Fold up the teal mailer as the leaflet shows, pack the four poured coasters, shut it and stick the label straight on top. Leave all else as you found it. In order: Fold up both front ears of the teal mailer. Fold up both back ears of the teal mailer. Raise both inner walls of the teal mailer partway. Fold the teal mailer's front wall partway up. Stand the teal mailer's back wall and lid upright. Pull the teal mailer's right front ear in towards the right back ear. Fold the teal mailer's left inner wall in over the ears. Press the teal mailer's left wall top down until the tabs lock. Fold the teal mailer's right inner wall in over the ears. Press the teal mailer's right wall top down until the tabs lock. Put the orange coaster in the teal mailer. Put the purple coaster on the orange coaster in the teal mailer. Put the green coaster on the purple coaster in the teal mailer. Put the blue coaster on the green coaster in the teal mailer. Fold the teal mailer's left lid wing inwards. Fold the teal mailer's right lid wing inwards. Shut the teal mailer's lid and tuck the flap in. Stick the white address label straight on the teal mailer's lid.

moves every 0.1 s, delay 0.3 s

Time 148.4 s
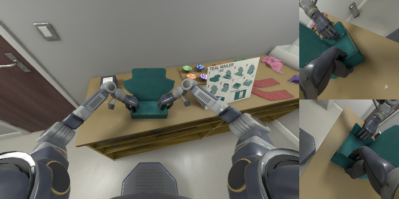C551 R525646348501600501400501496017t516533622i521565624m504565623r487565622l472567609e597595291 L470649347499600500400499500005t513465624i521446623m504445623r488441620l473443609e404604285 E499551

hold
R501503498m501489496r501494498
Rm500489496r501494498
hold
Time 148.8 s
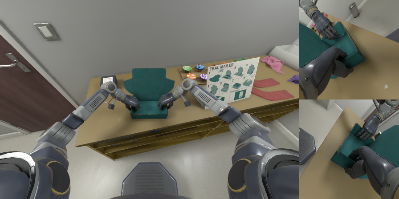C551 R526646348501600501400501496016t516534622i521565624m504565623r487565622l472566609e597595291 L470649347499600500400499500005t513465624i521446623m504445623r488441620l473443609e404604285 E499551

hold
R500503499 L502501498t501492498i500504499m501500500
L502499498t500499500i500501500m500501500
L502498499t500501500i500499500m500498500r500498500l500498500
L501494499t501502500i500497500m499497500r500497500l500497500
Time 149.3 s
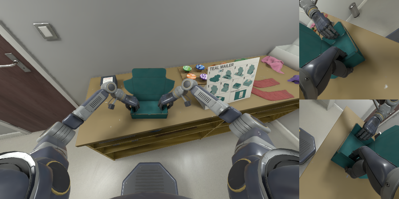C551 R526646348501600501400501496015t515534622i521564625m504564624r488563622l472563609e597595291 L470649347500600500400500500005t513465624i521446623m504445623r488441620l473443609e404604285 E499551

L501480499t501503499i500496500m500495500r500495500l500495500
L501465499t501507500i500490501m500490501r500491501l501491500e493485508
L502460499500498500500t501517499i500481501m500485501r500485501l500485501e492483509
L504463497500495500500t501524500i500474502m500481502r500478501l499476501e494487506
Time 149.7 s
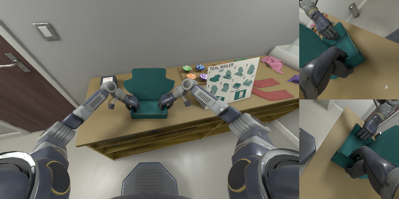C551 R526646348501600500400501496015t515534622i521564625m504563624r488563622l472563609e597595291 L470648346500600500400500500010t513469624i521444623m504443623r488439620l473441609e404604285 E499551

L510474494500489499500t501526500i500470501m500478502r500474500l498473498e496495499
Rt502527489i500481493m501489495 L515487491500484499500t501525500i500474501m500474502r500472500l499475494
L517494489500481500500t501519499i500478499m500473500l501482493
L517496489501481500500t500513499l501488494
